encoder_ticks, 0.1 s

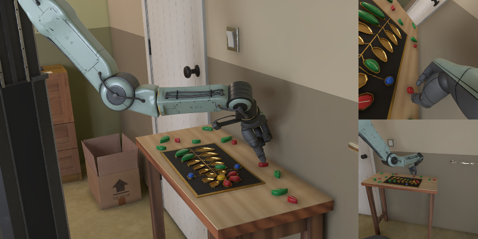R joints -29 30 62 39 -76 -102, 574 419 40, 30 17 -94, -50 87 0, 13, tips 19 34 149, 20 79 151, 8 53 90, -13 49 80. Torso joints 726. Base. Camera 1219 -773 575, -60 74 -29, 79 61 -7
1715,2388,2757,2487,1180,891,13,19,34,149,20,79,151,8,53,90,-13,49,80,726,0,0,2048

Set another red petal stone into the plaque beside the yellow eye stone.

1715,2388,2736,2490,1199,881,14,19,33,149,20,79,151,8,53,89,-13,49,80,726,0,0,2048
